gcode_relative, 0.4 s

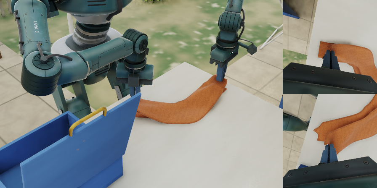R 295 -50 73, 0 0 -100, 71 71 0, 3. L 387 258 74, 0 -1 -100, 20 -98 1, 3. Base. Camera 996 -594 768, -62 50 -61, 63 78 0

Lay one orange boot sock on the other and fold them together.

T1 G91 G1 X-3.8 Y1.4 Z-7.3 A0.0 B0.0 C0.0 S0.0
T2 G91 G1 X-4.5 Y1.8 Z-6.9 A0.0 B0.0 C0.0 S2.3
